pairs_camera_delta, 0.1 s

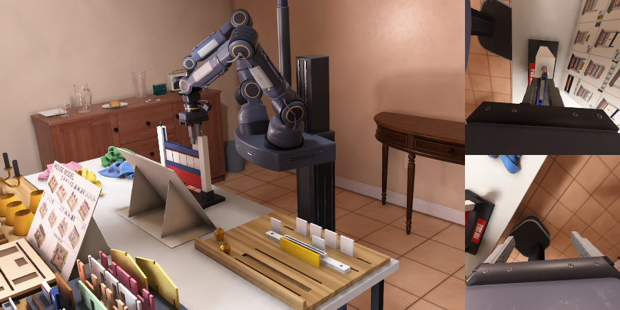R -189 -228 2293, 7 95 29, 19 -30 94, 110. L -145 -58 1855, 7 95 29, -75 24 -62, 20. Base. Camera 737, -7 -95 -29

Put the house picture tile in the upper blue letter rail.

R: position x=+0 y=+0 z=+0 rotation rx=+0.0 ry=+0.0 rz=+0.1 | L: position x=-2 y=-30 z=-9 rotation rx=+0.0 ry=+0.0 rz=+0.1 | base forward=+0 left=+0 turn_left=+0.0
